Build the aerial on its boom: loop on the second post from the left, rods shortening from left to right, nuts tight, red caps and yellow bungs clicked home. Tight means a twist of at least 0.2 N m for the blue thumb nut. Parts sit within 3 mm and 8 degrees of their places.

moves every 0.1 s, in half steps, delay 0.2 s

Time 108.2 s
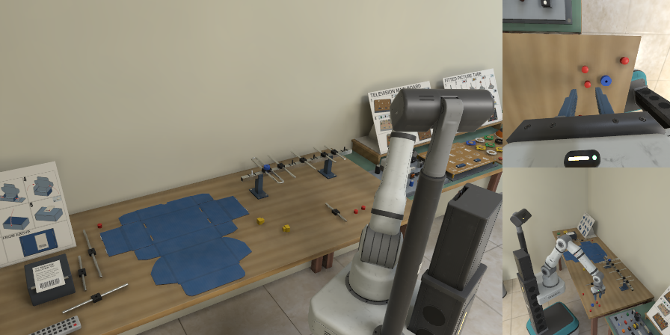C530 R645733622500600500558500418034e618618553

R498506500
hold
hold
hold
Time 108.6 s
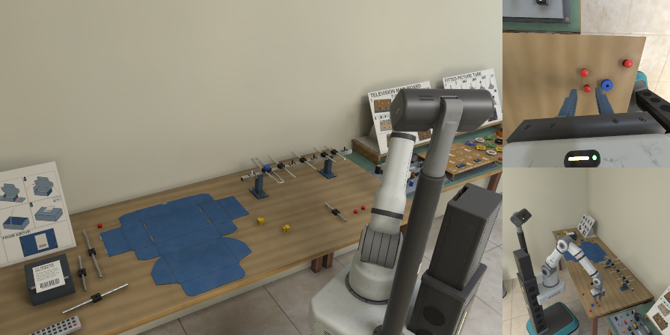C530 R645736622500600500558500418034e619619554

hold
R498518496500500500497
R496536494
R496544494
R498538496
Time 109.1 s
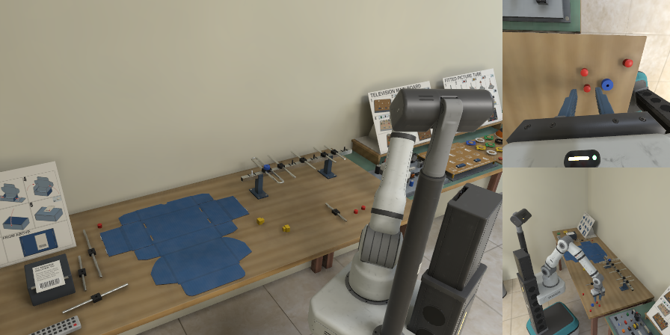C530 R645737621500600500558500418034e619619555

R500522498
R500508500
hold
R500500500500500500476
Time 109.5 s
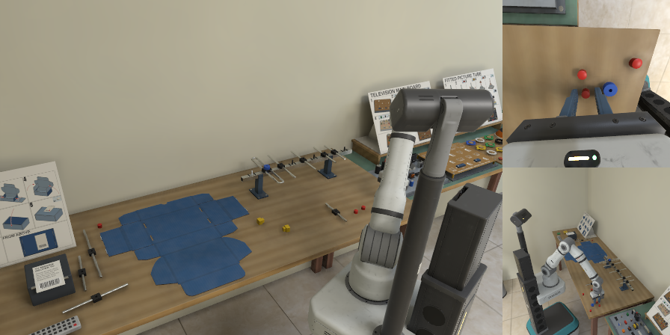C530 R645745621500600500558500418031e620622558

hold
hold
hold
hold
hold
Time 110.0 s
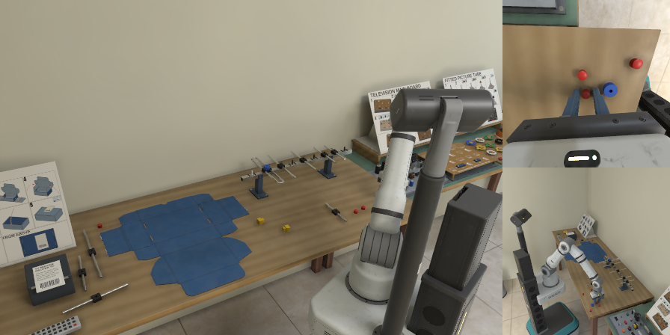C530 R645745621500600500558500418020e620622558

hold
hold
R498478500
R492454502500498500500
R474430507500494500500
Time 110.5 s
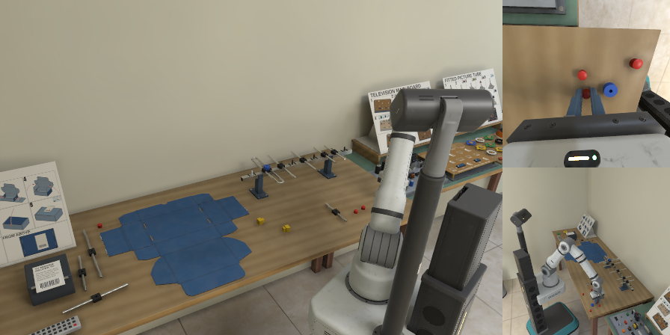C530 R645745621500600500558500418015e620622558

R452422513500488500500
R427428520500482500500
R409442526500476500500
R399454529500474500500
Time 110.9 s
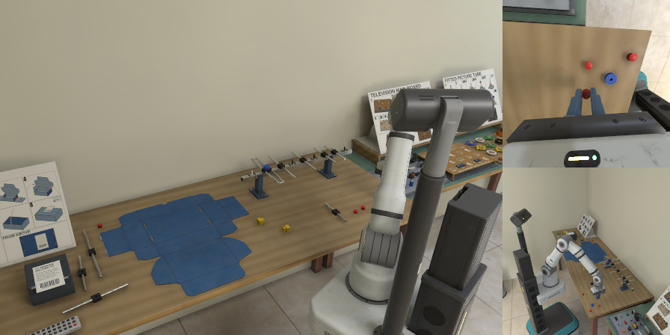C530 R640733622500600500561500421015e615617552

R395458527500474502500
R395458525500474502500
R397456527500474502500
R397456527500474500500
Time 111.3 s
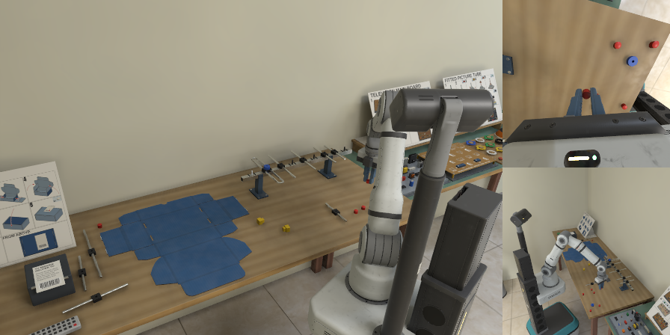C530 R620722627501600500574500433015e606614549

R397458529500474502500
R395462529500472502500
R395466529500472502500
R393472529500472500500
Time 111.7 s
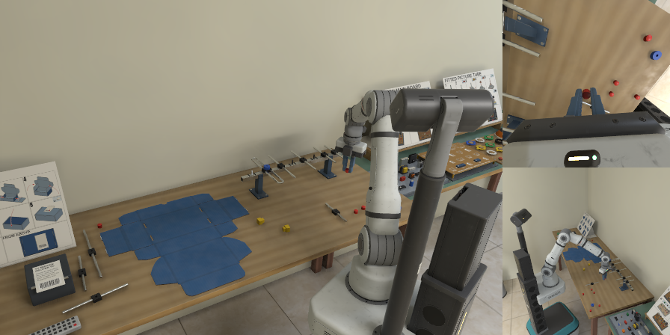C530 R599713633501600500585500448015e598614549

R391478529500472500500
R389486529500472500500
R389490529500472502500
R389492529500472502500
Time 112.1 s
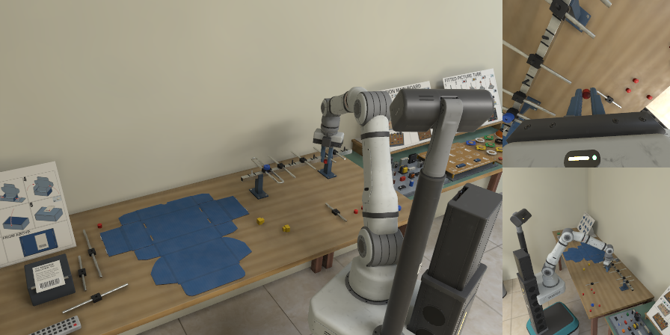C530 R577707639501600500594499466015e590616553

R389494531500472502500
R389496529500472500500
R397500527500474500500
R421516520502480502500
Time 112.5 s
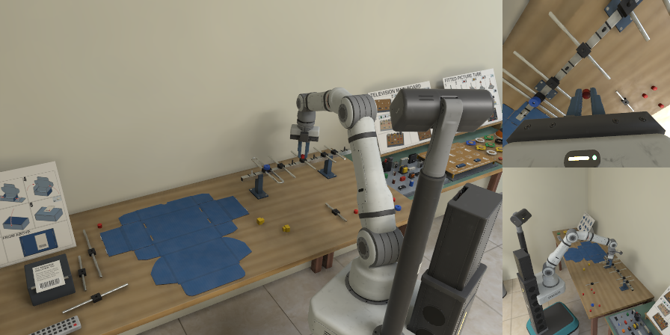C530 R554705645500600500599500485015e580622560

R450532515502488502500
R476532505500494502500
R492524504
R500514500
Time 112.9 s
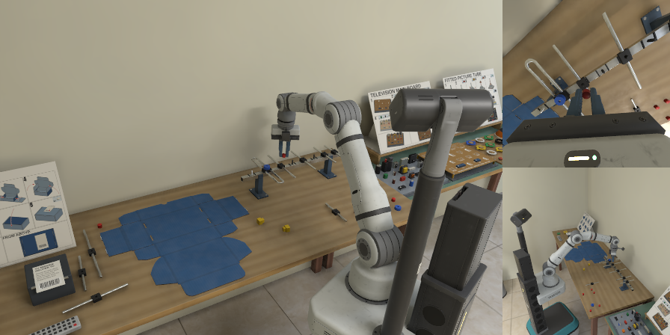C530 R537708649500600500600500499015e572629566

R502508500
R500504500
hold
hold
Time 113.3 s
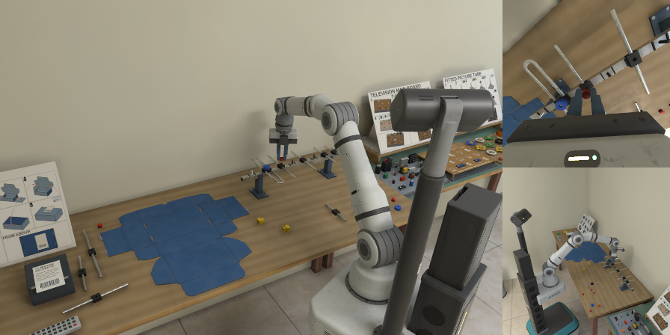C530 R536712650500600500600500500015e571630567

hold
R500506498
R500510498
R500512498
R500510500
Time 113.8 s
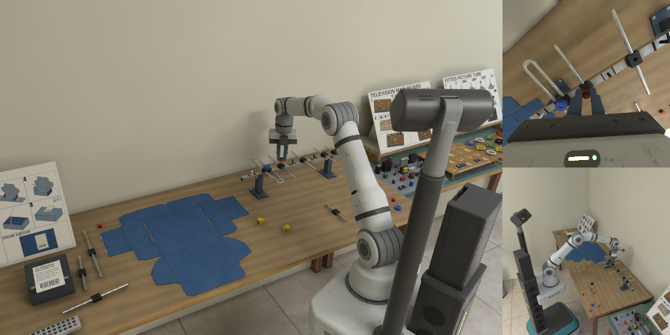C530 R536712650500600500600500500015e571631567

R500510500
R500510500
R502514498
R500518500
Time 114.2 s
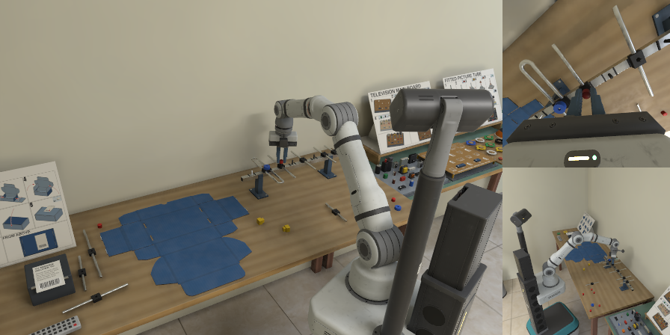C530 R536715650500600500600500500015e570631567

R500516500
R500518500
hold
hold
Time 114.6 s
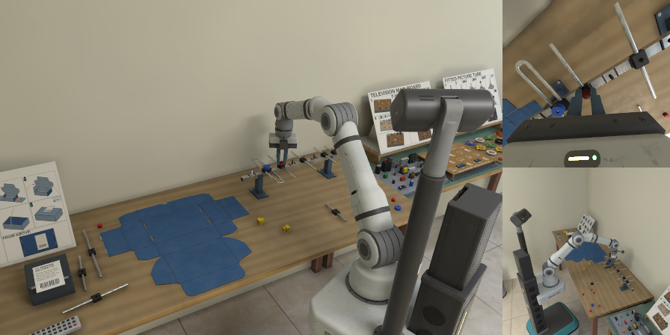C530 R536717650500600500600500500015e570631568

R500512500
R500506500
R500500500
R500496500
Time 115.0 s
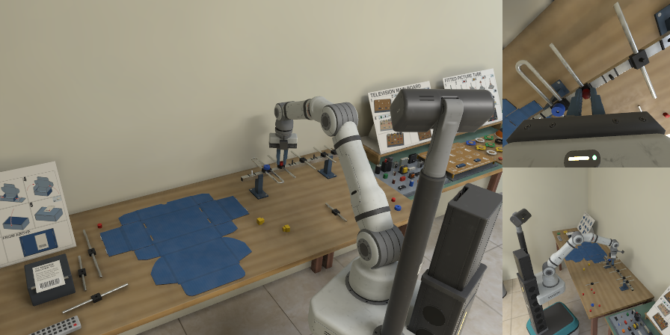C530 R536717650500600500600500500015e570631568

R500494500
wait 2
R500494500502500500513
hold
R500494500500500500500
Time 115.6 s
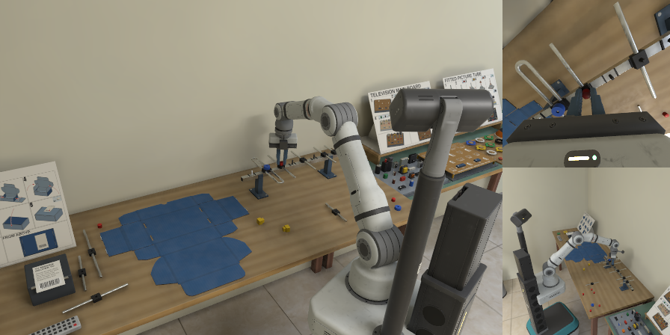C530 R536717650500600500600500500015e570631568

hold
hold
hold
hold
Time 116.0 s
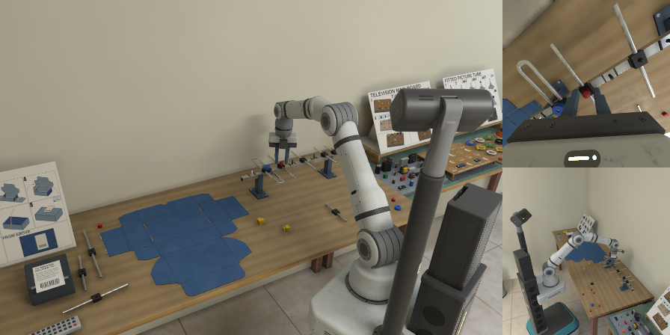C530 R536716650500600500600500500028e570631567

hold
R502480498
R508458494500500500506
R529444481
R553450463500498500500
R577470448
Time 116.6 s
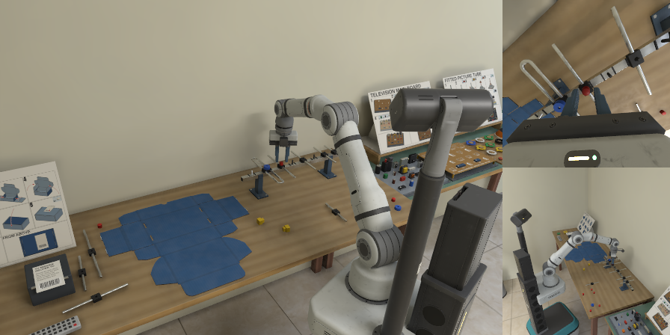C530 R536712649500600500600500500029e571630566

R588492440500498500500
R592506438500498500500
R592510436500496500500
R592512436
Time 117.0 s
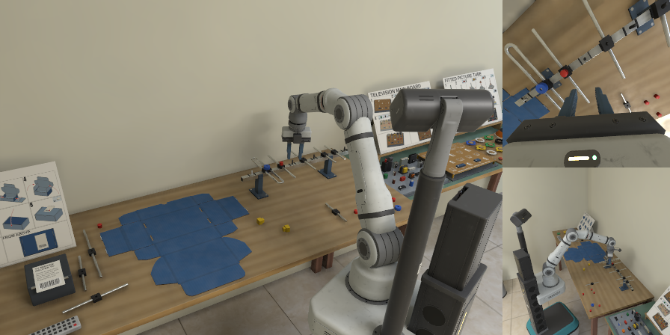C530 R550706640500600500600500501034e579620556

R592516436498498498500
R590520438498498498500
R590524438
R590528440500498500500
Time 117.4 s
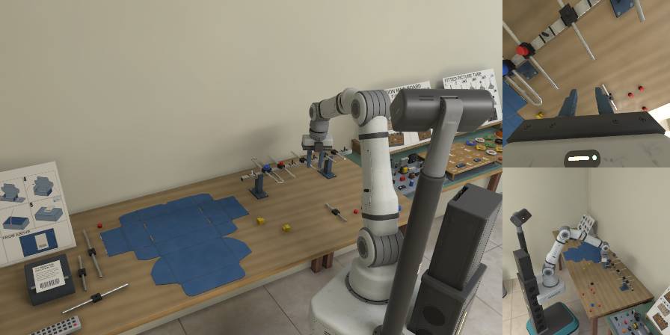C530 R569708627499600500600501503034e588612544

R590530440500496498500
R590530440
R588528438500498498500
R588528438500498500500
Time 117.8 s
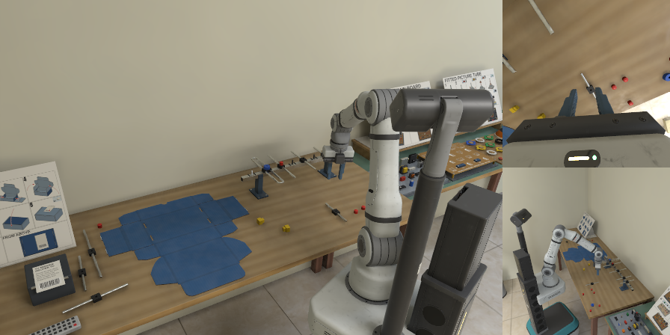C530 R587714615500600500600500505034e595608535

R588528440
R588528440498498498500
R586532440498496498500
R579540446
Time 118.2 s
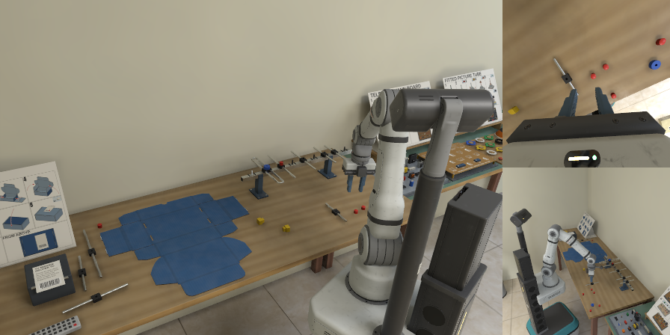C530 R605720602499600501600501507034e600605528

R569550456
R545552471
R522548485
R506534496500498498500
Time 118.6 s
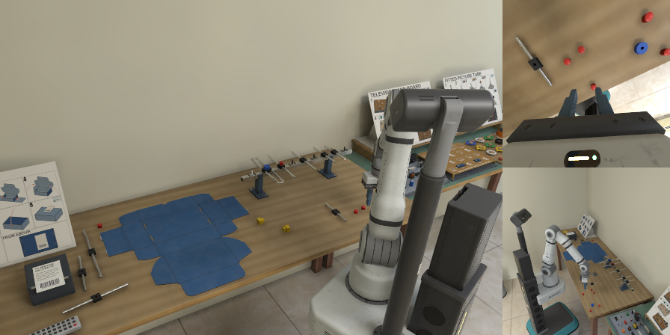C530 R622728591499600500600501509034e604605526

R502520500
R500510500
hold
R500502500
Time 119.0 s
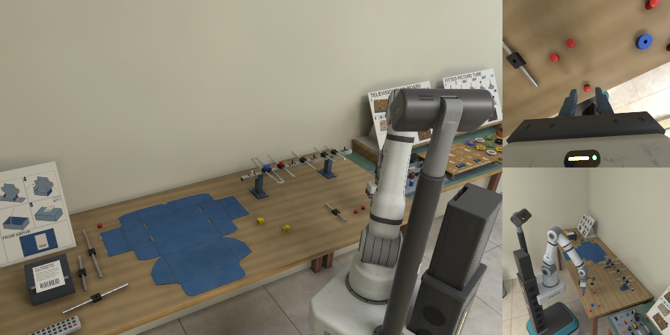C530 R624736589500600500600500510034e607607531

hold
hold
R502516496
R504534490
R504542492
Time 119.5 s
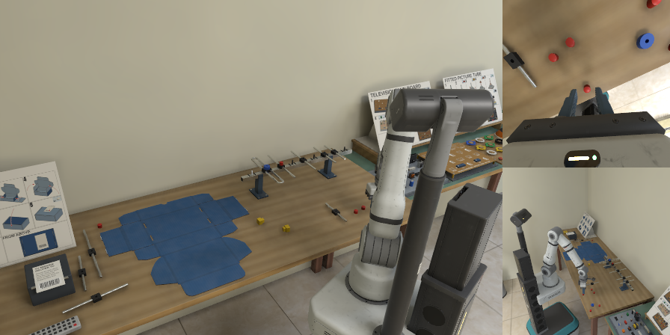C530 R624737589500600500600500510034e607607532

R500538496
R500522498
R500508500
hold
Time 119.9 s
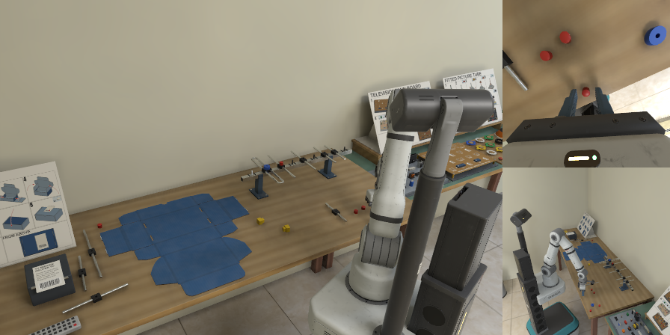C530 R625744588500600500600500510034e609609537

R500500500500500500473
R500500500
hold
hold
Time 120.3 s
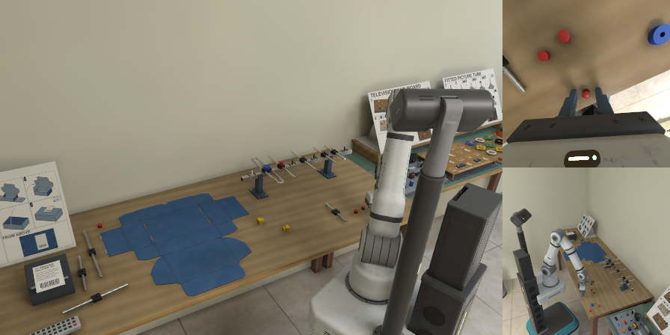C530 R625745588500600500600500510034e609609538

hold
hold
hold
hold
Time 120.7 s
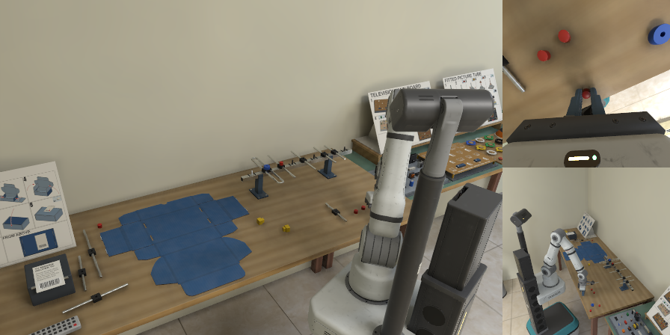C530 R625745588500600500600500510015e609609538

R498478502
R496454506
R483432520
R469424535
R450430559
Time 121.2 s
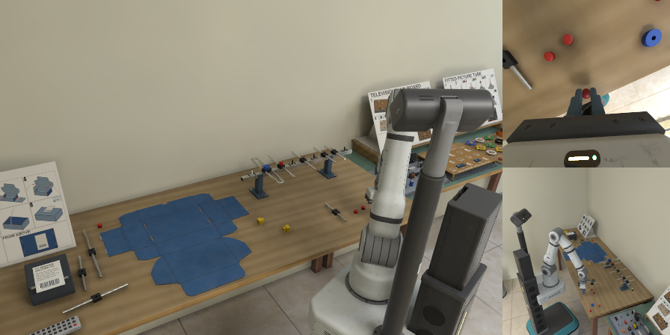C530 R624739589500600500600500509015e608608535

R438444570
R432456580500498502500
R430458580
R432458580
